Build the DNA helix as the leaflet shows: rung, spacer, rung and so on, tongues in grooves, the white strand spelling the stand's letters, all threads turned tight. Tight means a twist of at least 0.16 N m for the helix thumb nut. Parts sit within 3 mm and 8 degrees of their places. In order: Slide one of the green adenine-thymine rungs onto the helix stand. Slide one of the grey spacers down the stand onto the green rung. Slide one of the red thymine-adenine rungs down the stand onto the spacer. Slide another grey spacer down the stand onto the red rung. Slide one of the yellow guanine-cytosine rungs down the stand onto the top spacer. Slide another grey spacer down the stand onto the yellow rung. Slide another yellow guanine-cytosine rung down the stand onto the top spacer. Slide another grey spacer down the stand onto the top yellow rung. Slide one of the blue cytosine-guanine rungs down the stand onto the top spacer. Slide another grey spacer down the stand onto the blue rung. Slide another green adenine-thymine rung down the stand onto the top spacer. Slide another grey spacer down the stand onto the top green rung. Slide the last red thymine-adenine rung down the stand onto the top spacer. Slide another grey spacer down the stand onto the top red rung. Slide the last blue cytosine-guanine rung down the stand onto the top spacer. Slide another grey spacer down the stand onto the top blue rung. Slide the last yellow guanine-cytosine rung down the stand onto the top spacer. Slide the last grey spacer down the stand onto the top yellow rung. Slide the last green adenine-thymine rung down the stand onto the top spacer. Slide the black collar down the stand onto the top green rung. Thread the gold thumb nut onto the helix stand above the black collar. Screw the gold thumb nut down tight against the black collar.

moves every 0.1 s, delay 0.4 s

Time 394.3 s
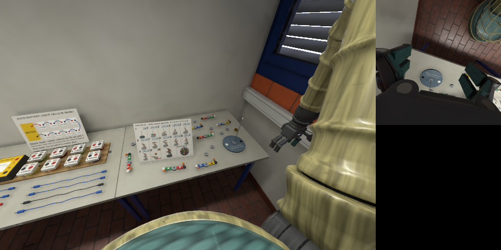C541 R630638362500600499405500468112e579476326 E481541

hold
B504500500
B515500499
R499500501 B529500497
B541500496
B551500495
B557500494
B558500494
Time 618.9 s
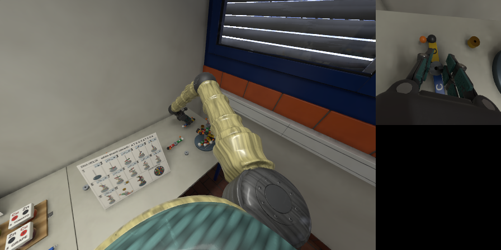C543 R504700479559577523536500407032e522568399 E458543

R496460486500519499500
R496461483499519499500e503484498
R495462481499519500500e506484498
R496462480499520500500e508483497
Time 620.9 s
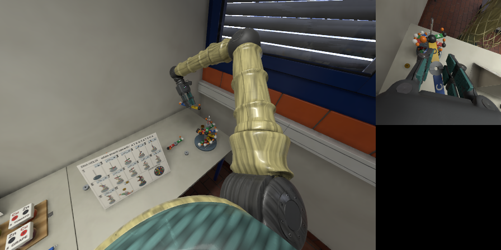C543 R506625438539577450420501440032e559525387 E458543

R535496480499519500500
R536505484499519500500
R535511488499519500500
R529516492499516500500e540522486
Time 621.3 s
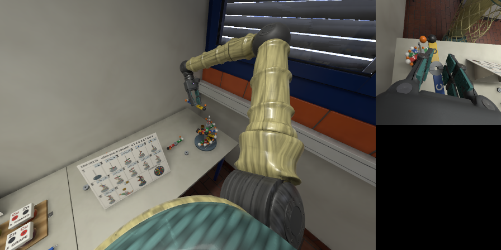C543 R515617428525577442408500461032e576524382 E458543

R522518495499512499500e530521490
R514516497500508499500
R506513498
R501508497500501500500
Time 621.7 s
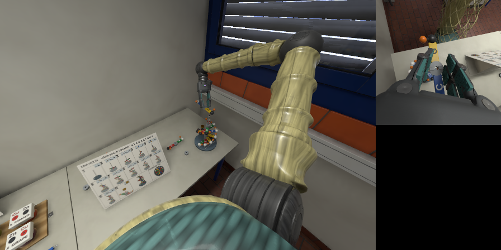C543 R532619421505577436400499492032e603532372 E458543

R499504497
hold
hold
R496499496
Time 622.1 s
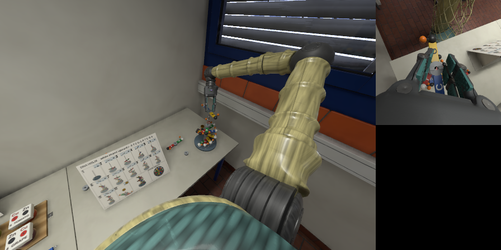C543 R536627419499576436400500501032e606536369 E458543

hold
R497500497
hold
R498501498
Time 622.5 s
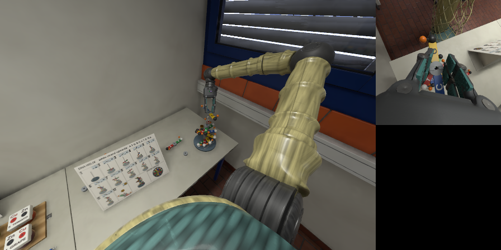C544 R534628417499576435400500501032e604536367 E458543

hold
hold
hold
hold
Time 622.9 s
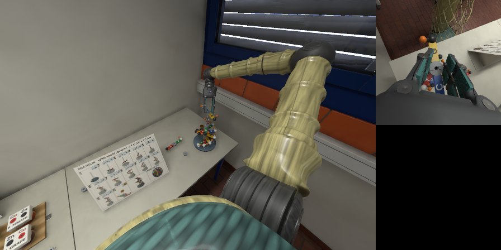C544 R533628416499576436400500501032e603535366 E458543

hold
hold
hold
hold
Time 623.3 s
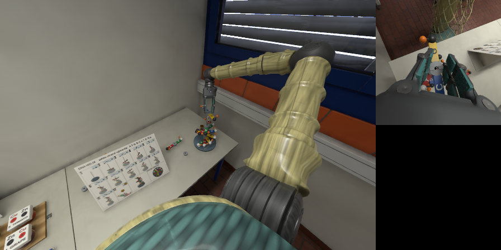C543 R534628417499577436400500501032e604536367 E458543

hold
R502503501
R503503502
hold
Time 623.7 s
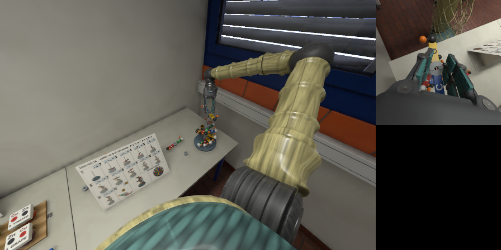C543 R535628418499577436400500501032e606536369 E458543

hold
hold
hold
R499500499
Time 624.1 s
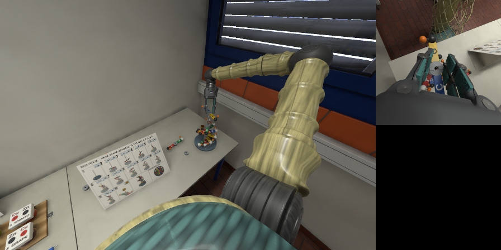C543 R537628420499576436400500502032e608537371 E458543

R498501497
R497502496
R497503497
R497504498500501499500
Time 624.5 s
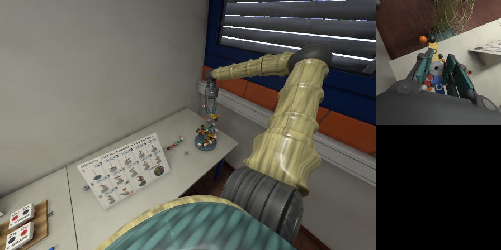C543 R538629420499576436400500501032e608537371 E458543

R498504498
R498499498501500500500
hold
hold
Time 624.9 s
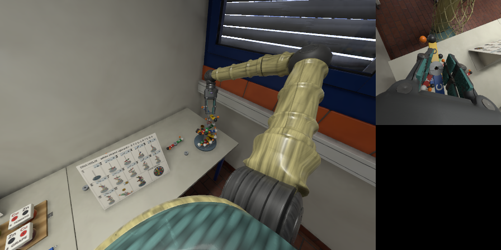C543 R536630419499576435400500502032e606537370 E458543

hold
hold
hold
R500497499
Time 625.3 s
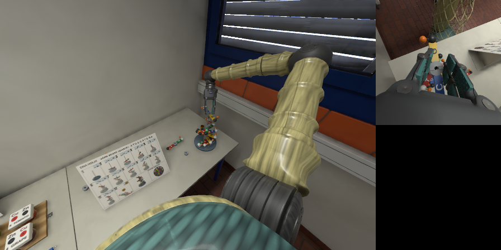C543 R536630419499577436400500502032e606537370 E458543

R500494499
R501494500
R502497501
hold
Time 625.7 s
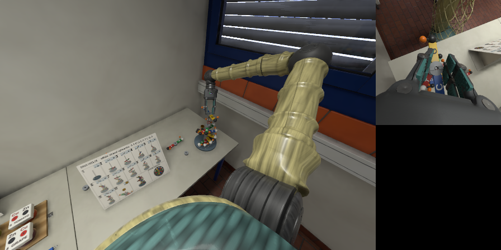C543 R536630419499577436400500502032e607537370 E458543

hold
R499499499
hold
hold
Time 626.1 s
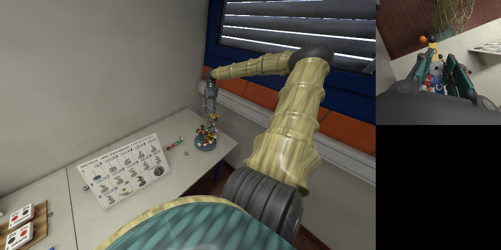C543 R537628420499577436400500502032e607536370 E458543

hold
hold
hold
R498498498
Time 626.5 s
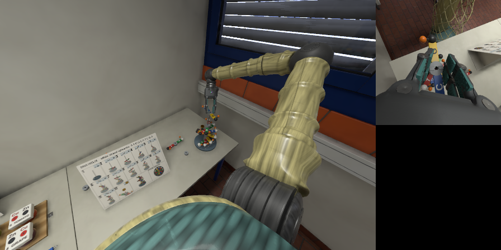C543 R537628420499577436400500502032e607536370 E458543

R497497497
hold
hold
R498499498
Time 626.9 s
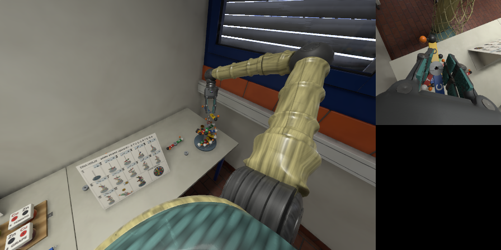C543 R537628419499577436400500502032e606536369 E458543

R497500497
R497501496
R497503496500501500500
R498504498
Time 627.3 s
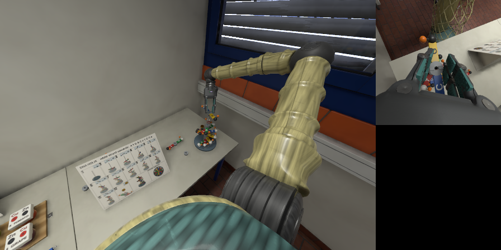C543 R536628418499577436400500502032e606535369 E458543

R499505499
R499506499
R500506499e501508503
R500506499e502508502
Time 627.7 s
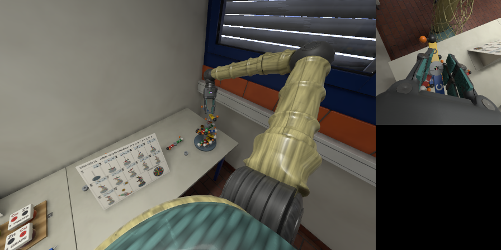C543 R535629417498577436400500503032e606535369 E458543

R500500499e499501501
hold
hold
hold
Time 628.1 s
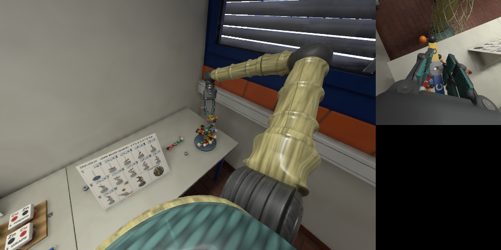C543 R535631418499577436400500503032e606537370 E458543

hold
hold
R500497500
R500494500
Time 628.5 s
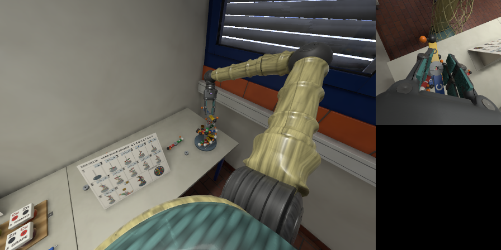C543 R536630418498577436400500503032e607536371 E458543

R500493500
R500495500
hold
hold
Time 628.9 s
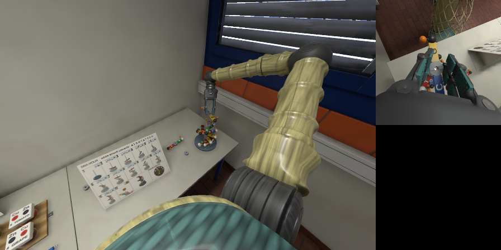C543 R537630419498577436400500503032e607536371 E458543

hold
R499499498
R499501498500499500500
R498503498
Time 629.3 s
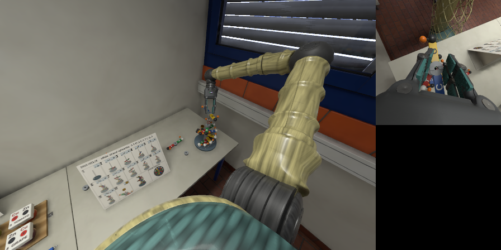C543 R536629419498577436400500503032e606535370 E458543

R498504498
R499505498
R499505498
R499505499
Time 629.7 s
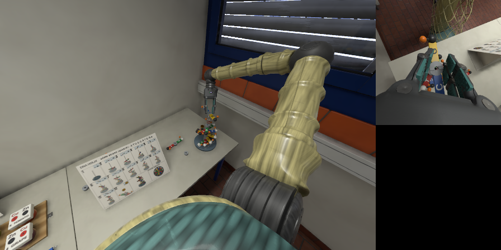C543 R536629418499577436400500502032e605535370 E458543

R499504499
R499502499
hold
R500500499
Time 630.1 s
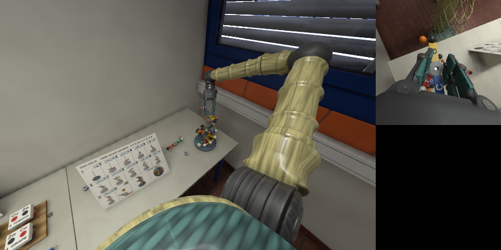C543 R535631418499576436400500502032e604536370 E458543

hold
hold
hold
hold
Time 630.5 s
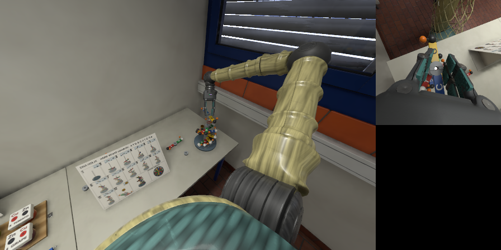C543 R535632418499577436400500502032e604536370 E458543

R500500500
hold
hold
R500501499
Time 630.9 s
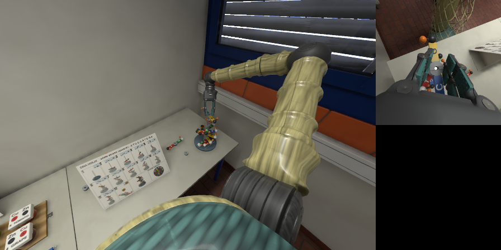C543 R536632418499577436400500502032e605536370 E458543

R500504499e502506501
R500506499e501507502
R500508499e500507503
R500510500
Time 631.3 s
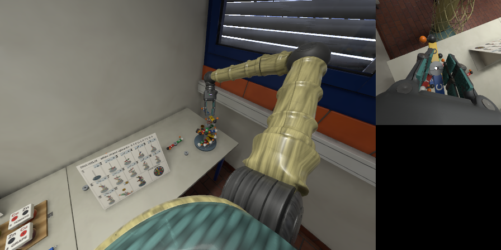C543 R536633419499577436400500502032e605536371 E458543

R500512500
R500515499
R499520499
R499525500e496511506
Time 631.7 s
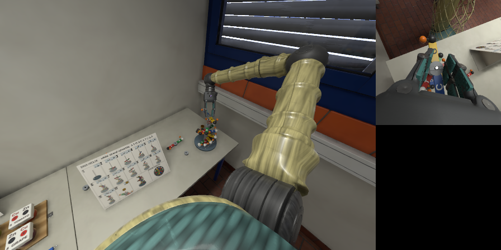C543 R537636419499576436400500502032e606538372 E458543

R500524500e496511506
R500521500e497509505
R500515500
R500511499
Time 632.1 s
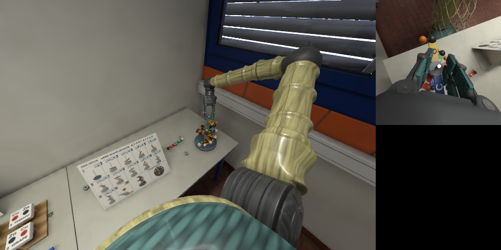C543 R537645419499576435400500502032e604541375 E458543

R500507500
R500504500
R500502500
R500501500
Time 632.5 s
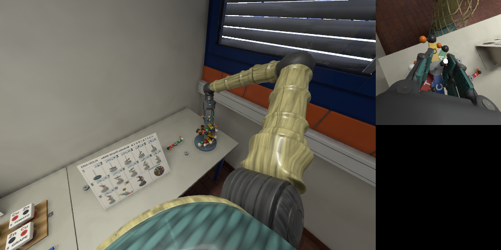C543 R537653419499576435400500502032e602544377 E458543

hold
hold
R500500500
hold
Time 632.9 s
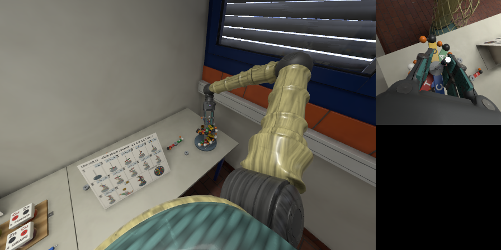C543 R537654420499577436400500502032e602545378 E458543

hold
hold
R500500500500500500514
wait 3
R499497501
R498492507
R498485515
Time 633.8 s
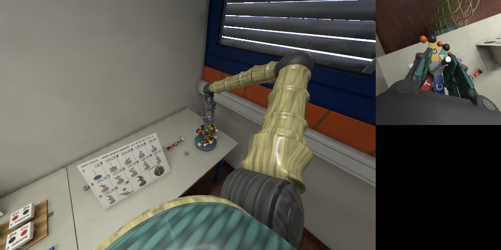C543 R537654420499576436400500502046e602545378 E458543

R499478524
R495473529500498500500
R486469530500493500500e468490513
R474471527501489499500e457489517
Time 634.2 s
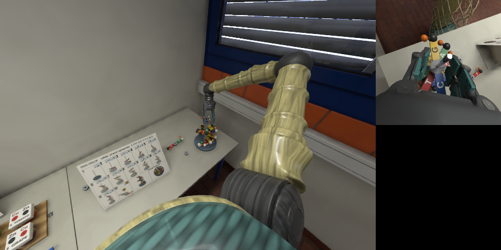C543 R537652422499576436400500502046e599543378 E458543

R460477521501486499500e448490519
R450484511500484499500e444493518
R446493501500484499500
R446502492501484500500
